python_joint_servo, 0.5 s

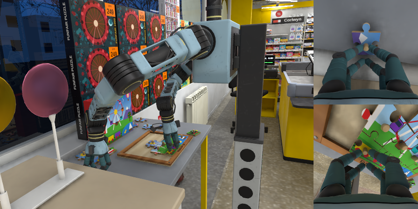R joints 54 3 -108 93 -121 79 -28, 233 50 40, -11 -8 -99, 61 -80 0, 13, tips 19 -16 130, 19 13 131, -19 8 130, -19 -9 130. L joints 62 62 -100 89 -112 61 -131, 418 383 43, -3 13 -99, -98 -21 0, 7, tips 18 12 131, 19 -12 131, -19 -8 130, -19 5 130. Torso joints 793. Base. Camera -156 1012 518, 42 -87 -25, -90 -42 -5
right.servo_j([0.939, 0.046, -1.884, 1.615, -2.118, 1.383, -0.489])
right.gripper.move(0.013)
right.move_thumb(0.019, -0.016, 0.130)
right.move_index(0.019, 0.013, 0.131)
right.move_middle(-0.019, 0.008, 0.130)
right.move_ring(-0.019, -0.009, 0.130)
left.servo_j([1.075, 1.078, -1.751, 1.555, -1.950, 1.059, -2.291])
left.gripper.move(0.007)
left.move_thumb(0.018, 0.012, 0.131)
left.move_index(0.019, -0.012, 0.131)
left.move_middle(-0.019, -0.008, 0.130)
left.move_ring(-0.019, 0.005, 0.130)
torso.move(0.793)
base.move(0.000, 0.000, 0.000)

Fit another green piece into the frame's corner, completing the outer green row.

right.servo_j([0.994, 0.239, -1.885, 1.874, -2.132, 1.414, -0.396])
right.gripper.move(0.032)
right.move_thumb(0.019, -0.024, 0.132)
right.move_index(0.019, 0.024, 0.131)
right.move_middle(-0.019, 0.023, 0.131)
right.move_ring(-0.019, -0.024, 0.131)
left.servo_j([1.052, 0.913, -1.650, 1.752, -1.953, 1.288, -1.231])
left.gripper.move(0.000)
left.move_thumb(0.018, 0.004, 0.128)
left.move_index(0.019, 0.001, 0.125)
left.move_middle(-0.019, 0.000, 0.127)
left.move_ring(-0.019, -0.003, 0.126)
